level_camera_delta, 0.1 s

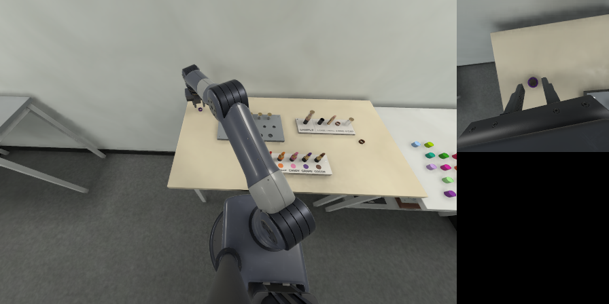R -164 620 671, -3 97 24, 99 0 13, 38. Base. Camera 664, 0 87 50, 100 0 0

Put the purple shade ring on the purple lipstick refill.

R499507501 B500500500
